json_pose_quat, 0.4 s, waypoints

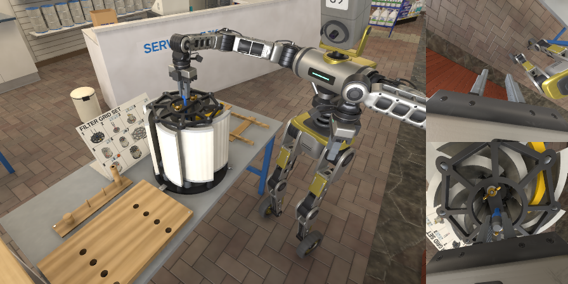R 537 -328 390, 0 0 -100, -34 94 0, 21. L 337 242 391, 0 0 -100, -77 -64 0, 39. Base. Camera 945 510 887, -42 -65 -63, -83 55 0
{"right": {"position": [0.537, -0.328, 0.390], "rotation": [0.000, -0.174, 0.985, -0.001], "gripper": 0.021}, "left": {"position": [0.337, 0.242, 0.391], "rotation": [0.002, -0.906, 0.424, 0.001], "gripper": 0.039}, "base": [0.000, 0.000, 0.000]}

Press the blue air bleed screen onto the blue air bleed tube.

{"right": {"position": [0.537, -0.328, 0.389], "rotation": [-0.004, -0.174, 0.985, -0.002], "gripper": 0.034}, "left": {"position": [0.338, 0.242, 0.392]}}
